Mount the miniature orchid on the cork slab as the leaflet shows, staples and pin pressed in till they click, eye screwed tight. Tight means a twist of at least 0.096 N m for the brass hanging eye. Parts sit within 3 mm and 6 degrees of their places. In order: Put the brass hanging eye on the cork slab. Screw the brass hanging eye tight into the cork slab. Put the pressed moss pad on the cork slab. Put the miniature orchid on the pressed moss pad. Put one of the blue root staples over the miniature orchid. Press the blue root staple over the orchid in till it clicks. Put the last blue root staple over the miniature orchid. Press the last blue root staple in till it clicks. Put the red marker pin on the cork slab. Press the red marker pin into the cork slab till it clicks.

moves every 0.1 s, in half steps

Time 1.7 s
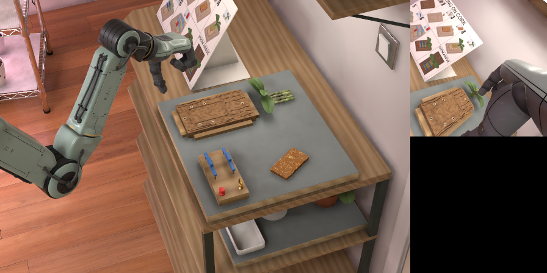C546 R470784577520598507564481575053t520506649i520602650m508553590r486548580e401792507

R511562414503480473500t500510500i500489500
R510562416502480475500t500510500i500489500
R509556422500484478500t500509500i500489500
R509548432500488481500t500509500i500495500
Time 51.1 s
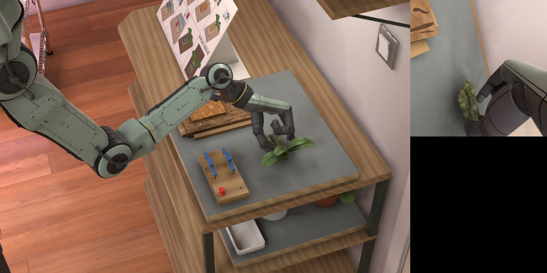C546 R534831562527579444589501546024t519525649i520584650m508553580r487549572e428793522

R444476542511458512500t500506499m500501500r500501500
R436478546513448513500i501494499m500500501
R432480549512440510500t501508499i501493499r500501500
R433484547512434508500i501492498m500500499r500501499
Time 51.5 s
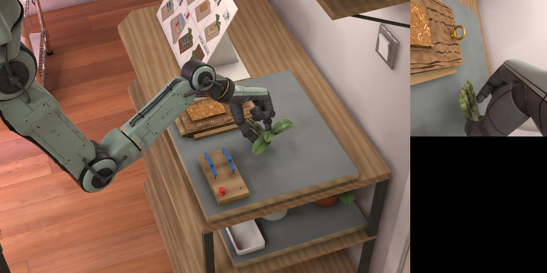C546 R521826572539585464564503576024t519525649i520584651m508553580r487550572e419798515

R434486545511434502500t500509499i501491498r500501498
R437488545508436498500m500501498r500501498
R436490546506434494500t500508499i501492499m500501498r500501498
R432492549502434489500
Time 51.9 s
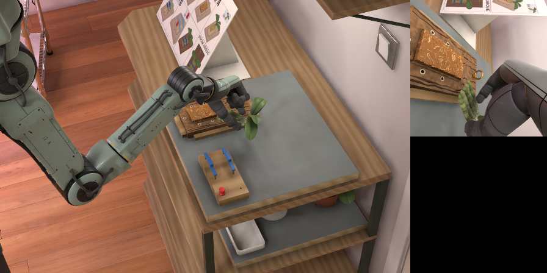C546 R506823584551585492519498598024t519525649i520583650m508554578r487551569e411800508

R431496550502436487500
R434500550501444484500
R441502545501456484500
R455506535501470488500
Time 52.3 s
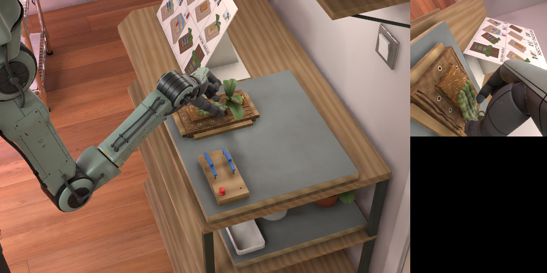C546 R492822595560578516477498597025t519525649i520583651m508554577r487551569e406802505

R470510523499480494500
R486510510499490497500i501494498
Rt501507499
R500500500t500505499i500496499m500499502r500499502
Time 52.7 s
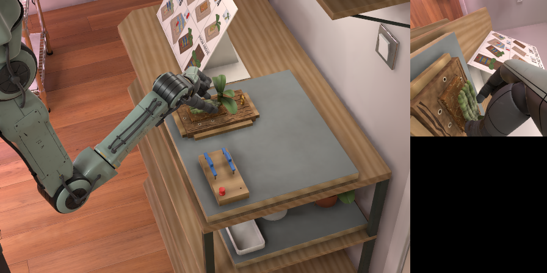C546 R488824598561576521468500595025t519525649i520583650m508554577r487551569e405802504

Rt500506499m500499503r500499503
R499500502m500499503
R499506502t500505499m500500503r500499502
R499512502500498500500
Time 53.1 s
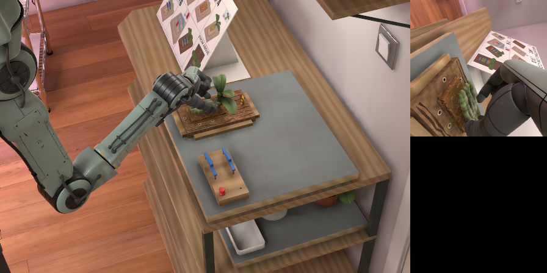C546 R488824599561576521468499595024t519525649i520584650m508553581r487550572e405802504

R499514502
R499512502
R499508502
hold
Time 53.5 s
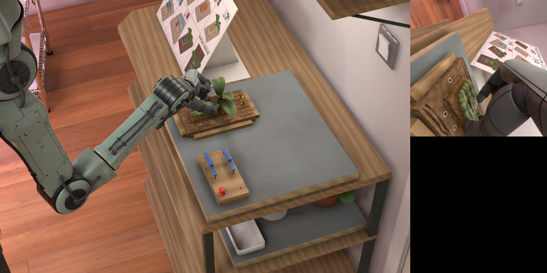C546 R488827599561576521468499595024t519525649i520584650m508553582r487550572e405802504

hold
hold
R501498498
R501496498
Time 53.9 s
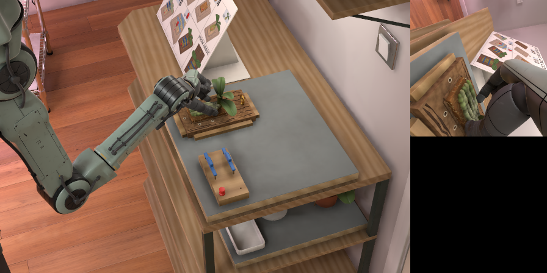C546 R488827599561576521468499595024t519525649i520584650m508553582r487550572e405802504

R501496498
R501500498
R501502498
hold
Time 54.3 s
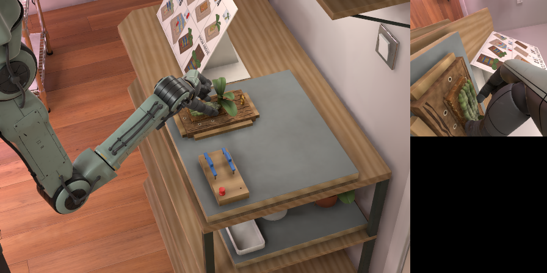C546 R488827599561576522468499595024t519525649i520584650m508553582r487550572e405802504

R500502500
hold
hold
hold
R500500500499500502500t500502500i501497500
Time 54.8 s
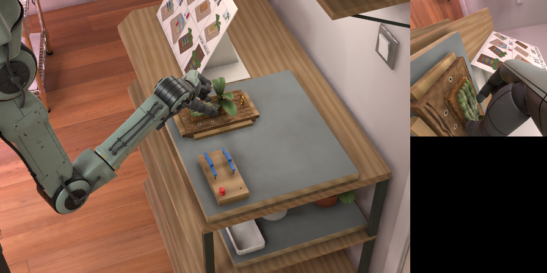C546 R488827599561576521468499595024t519525649i520584650m508553582r487550572e405802504

R500500500498500503500t499500500i500499500
Rt500499500i500501500
hold
Rt501499500i500501500
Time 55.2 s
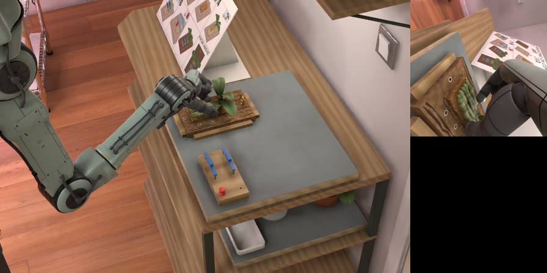C546 R488827599560577521468500595026t519524649i520586651m508553582r487550572e405802504

R500496500t501499500i500501500
R500488500t500495500i499505500
R499478497t500492500i499509500m500500503r500499504
R499476490t500490500i500511499r500499505
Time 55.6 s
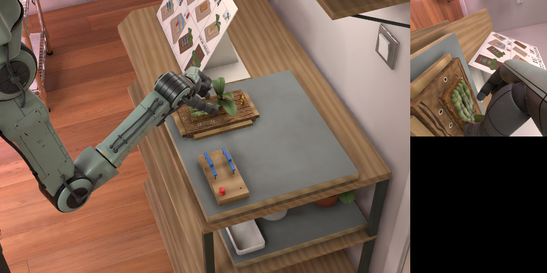C546 R488824598560577521468500595035t519518649i519592651m508553583r487549574e406802505

R499478480t500489500i500511499m500499506r500499506
R500482464t500489500i500511500m500499505
R499486447499500502500t500488500i500511500
R499488425499500504500t500488500i500511500r500500501
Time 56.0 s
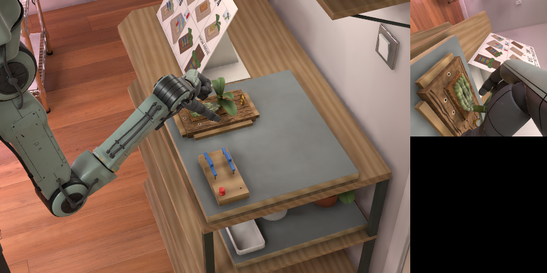C546 R488820588559578521467499594055t519505649i519606650m508552589r487548579e404802502

R500490409499500504500t501492500r500500501
R501492397497500505500t500497500
R498496391i500502500
R498500394497502505500
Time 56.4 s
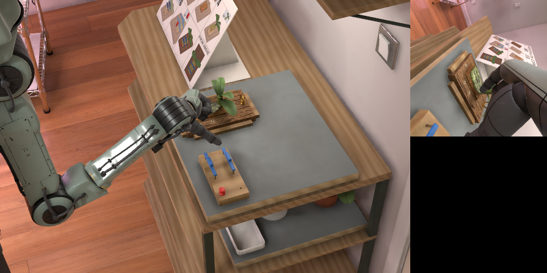C546 R488818565557580521467499594063t519500649i519612650m508552589r487548580e397803496

R498502398497502505500
R500504413
R501506429496500502500
R500510450
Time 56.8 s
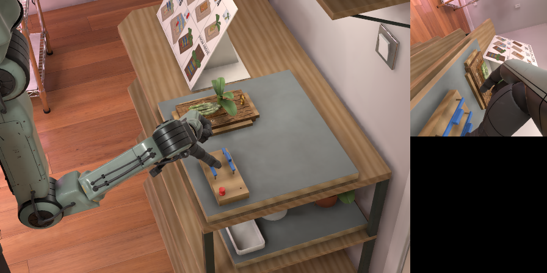C546 R488819547555581520467499594064t519500649i519613650m508552589r487548580e393803494

R501512469496502502500
R500508486
R501502496
hold
hold
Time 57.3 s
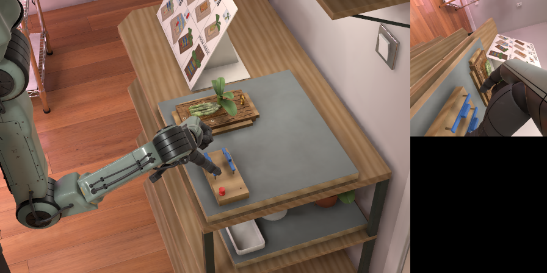C546 R488820544555582519468500595064t519500649i519613650m508552589r487548580e392803494

R500518500
R501534498
R501534498
R500528500
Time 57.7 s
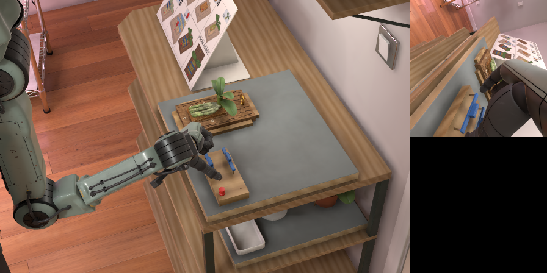C546 R488826544554582518468500595064t519500649i519613650m508552589r487548580e390803494

R498516499
R498506499
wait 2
Rt500502500i500497500
Rt500504500i500495500
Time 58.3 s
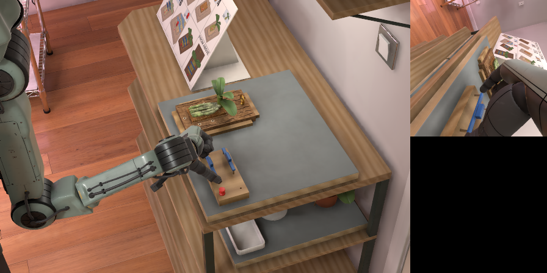C546 R488828544554582518468500595063t519500649i519612650m508552589r487548580e389803493

hold
Rt500504500i500495500
Rt500504500i500495500
Ri500495500
Rt500499500i500499500
Rt501503500i501496500r500500499
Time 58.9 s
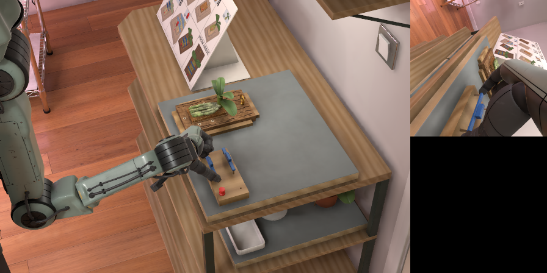C546 R488828544554582518468500595055t519505649i519605650m508552589r487548580e389803493

Rt501508500i501492500m500500497r500500497
Rt500511500i501490500m500500496r500500496
R500492500
R500480500t500512500i501488500m500500496r500500497
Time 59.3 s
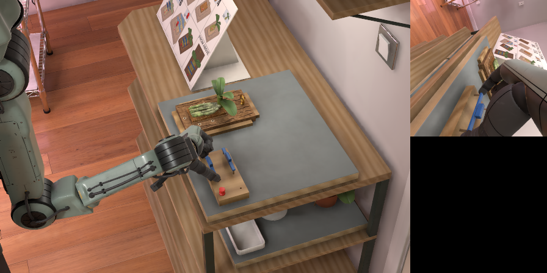C546 R488827544555582518468500595053t519506649i520604650m508552585r487548576e389803493

R500474500m500500496r500500497
R500472500m500500496r500500497
R499468504m500500496r500501497
R498466513m500500496r500501497
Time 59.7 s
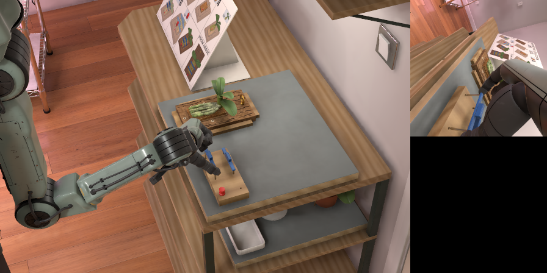C546 R488821544555582518468500595053t519506649i520604650m508552581r487549573e392803494

R500462529
R501460549m500501497r500501497
R500464572
R499470595
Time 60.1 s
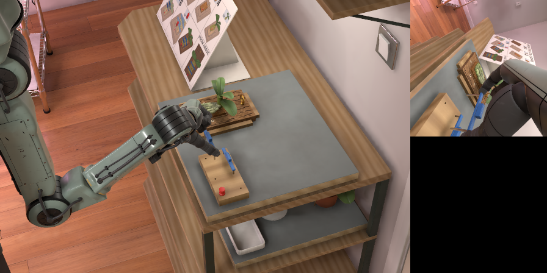C546 R488813555555582518468501595053t519506649i520604650m508553577r487550569e398803495

R497478610m500501499r500501498
R498488616
R499500614503500499500
R498514612
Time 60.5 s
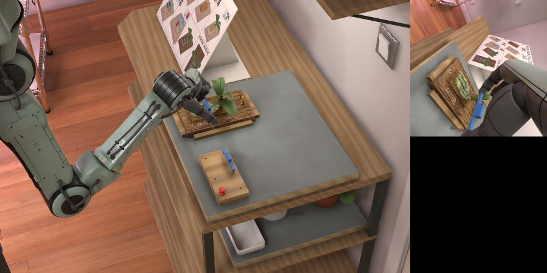C546 R487810580555582517469501595054t519506649i520604650m508554576r487551567e406802502

R499528595503500499500
R498538573
R498542547
R499538523
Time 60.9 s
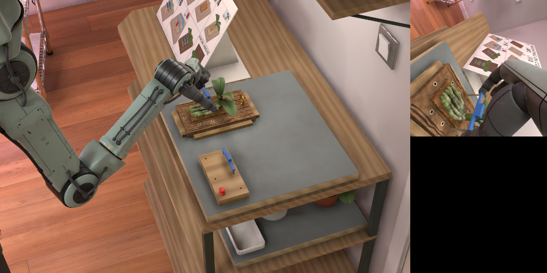C546 R486817597555582517469501595054t519506649i520604650m508554576r487551567e409801508

R501528506
hold
hold
hold
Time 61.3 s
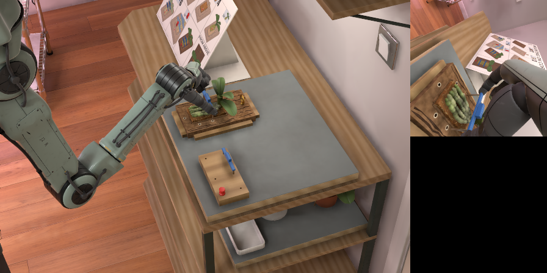C546 R487821598555582518469500595054t519506649i520604650m508554576r487551567e408801507

R500504500
R498508499
R498510499
R500510500
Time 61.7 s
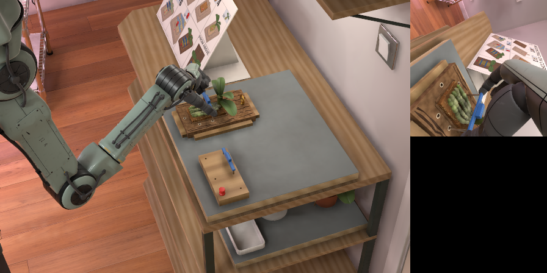C546 R486822598555582518469500595054t519506649i520604650m508554576r487551567e408801506

R500510500500502500500
R500514500
R500514500
R500512500
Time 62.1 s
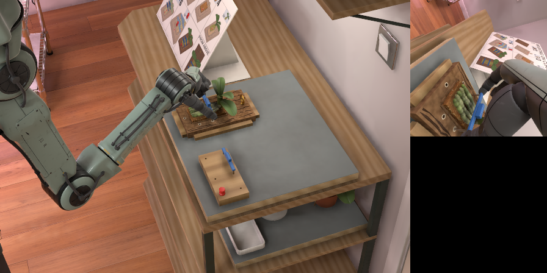C546 R486825598555582518469500595054t519506649i520604650m508554576r487551567e407801506

hold
R500502500
hold
hold
R500500500499500502500t501506500i500494500
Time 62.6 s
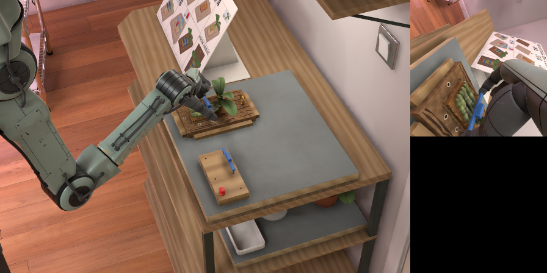C546 R486826598555582518469500595054t519506649i520604650m508554576r487551567e407801506

R500500500498500503500t499500500i500499500
Rt500499500i500501500
hold
Rt500499500i500501500
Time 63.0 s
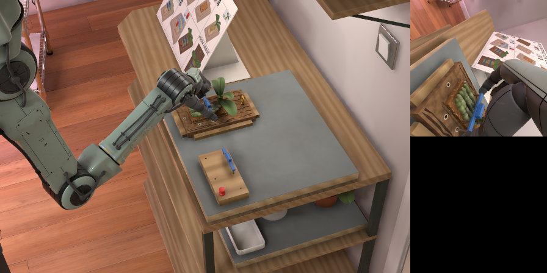C546 R486826598554583517469501595056t519505649i520606650m508554576r487551567e408801506

R500498500t500499500i500501500
R500492500501500498500t500496500i500504500
R500486500
R499482502496498507500t500498500m500499503r500499503
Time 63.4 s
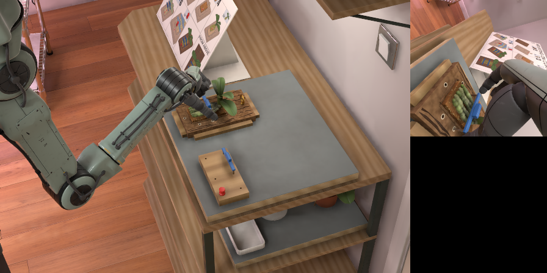C546 R486824598554583517469501595062t519501649i520610650m508554576r487551567e408801506

R498480503491498513500m500499508r500499506
R499488504492500512500t500501500m500498509r500499508
R501496503m500499509r500499507
Rm500500506r500499506
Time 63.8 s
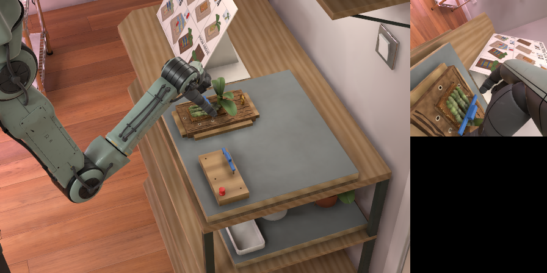C546 R486822598548587513469503595060t519502649i520610650m508552586r487549576e412800510

Rr500499504
Rt500502500i500497500m500501502r500499503
Rt500506500i500493500
Rt500509500i500490500m500500501r500500501
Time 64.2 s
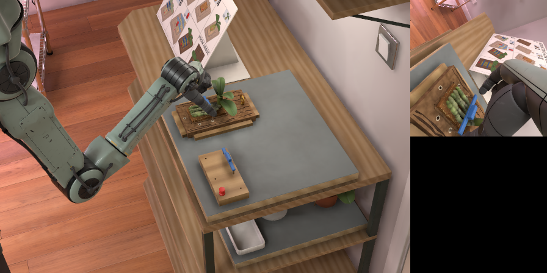C546 R486822598548587514469503595055t519505649i520605650m508553589r487548579e412800510

Rt500511500i500489500
Rt500511500i500494500
Rt500510500i500495500
Rt500503500i500495500
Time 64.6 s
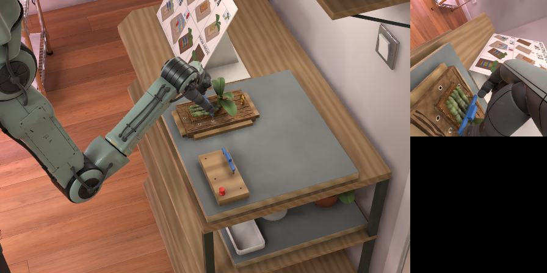C546 R486822598548587514469503595038t519518649i520596650m508553590r487548580e412800510

Rt500503500
Rt500502500i500496500
Rt501512499i501489499m500500497r500500497
Rt500501500i500500501m499500500r499500500
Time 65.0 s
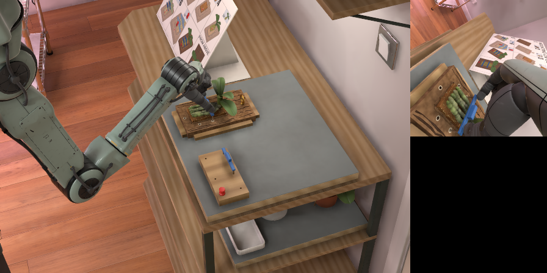C546 R486822598548587514469503595027t520524648i520588649m508553588r487548578e412800510

R500506500i500502500m500500501r500500501
R500512500m500500502r500500502
R500516500
R500520500t501498500i500504500
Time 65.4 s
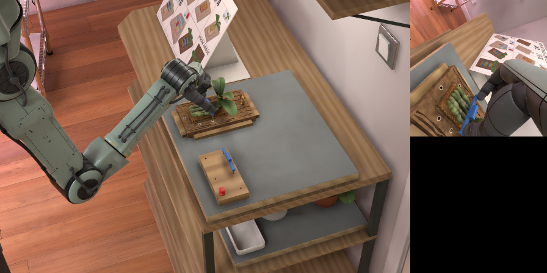C546 R486823598549586514469502595031t518521648i519590649m508552590r486548580e412800510

R500522500i500504501
R500526500t502497500i500505501
R500528500
R502530501t503497501i500506501
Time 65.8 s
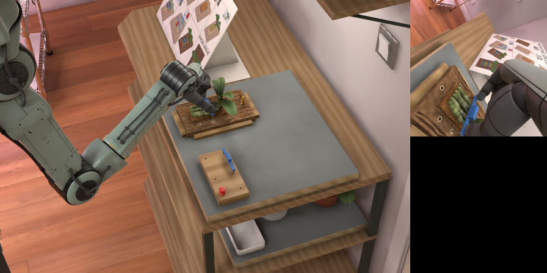C546 R486823598549586515469501595032t518520648i519590649m508552590r486548580e411800509

hold
Rt504497501i501507501
R502530501i501508502
Rt505497501i501509502
R503528499t505496501i501510502
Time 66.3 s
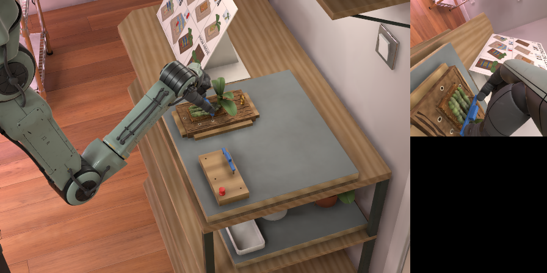C546 R486823598549586516469501595031t518521649i519589650m508552590r486548580e411800509

R503522499t505491501i501515501
R502512501t506486500i502520500
R501502503496500502500t506481500i503525499
R502490504t501486499i502521498
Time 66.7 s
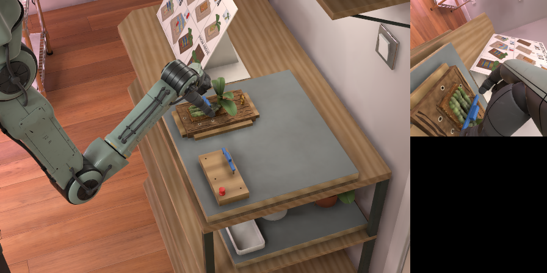C546 R486823598548586514468502595056t523507649i521611650m508552590r486548580e411800509

R500474500t499485499i499507499
R501470496t497493499i498500500
R502474489t497498500i498496501
R505480482t498502501
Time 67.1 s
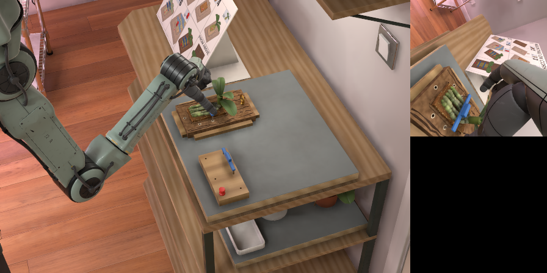C546 R486817597548586514469502595066t520498648i519614650m508552590r486548580e413800511

R509488468
R513492451501500498500i500499500
R517496430502500497500t500501500
R521500413502500497500
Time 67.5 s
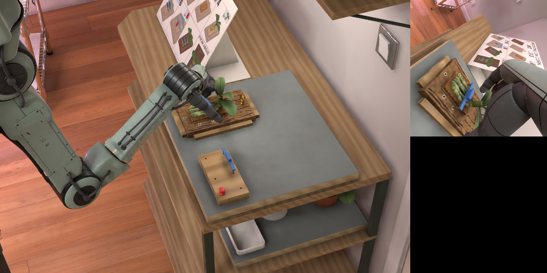C546 R490815584550585516468501595064t520500649i519612650m508552590r486548580e411801506

R525504404502500494500
R527508398502500494500
R526510400501500496500
R525512404501500496500
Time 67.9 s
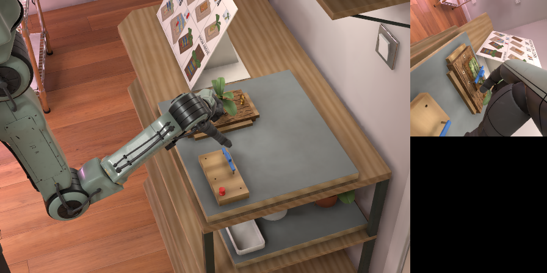C546 R496817562553583518468500595064t520500649i519612650m508552590r486548580e406802499

R522514419501500496500
R517516434
R513514456
R509514472498500499500
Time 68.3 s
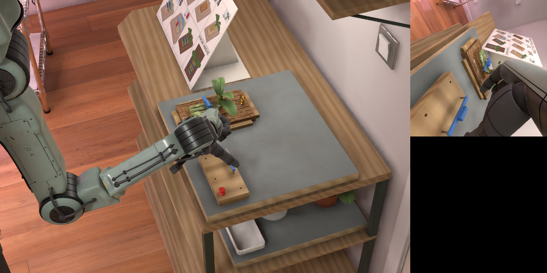C546 R499820549554582519467500595064t520500649i519612650m508552590r486548580e404802496

R503510488
hold
R500500500
hold
R500502500
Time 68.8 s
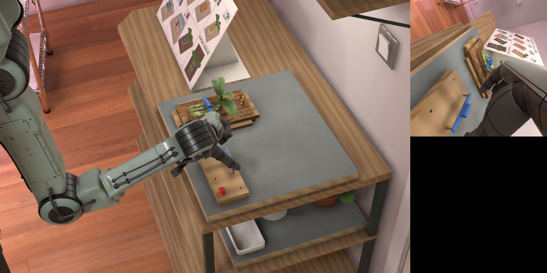C546 R500821548554582519467500595064t520500649i519612650m508552590r486548580e404802496

R500516500
R501530498502500501500
R500534500
R500528500
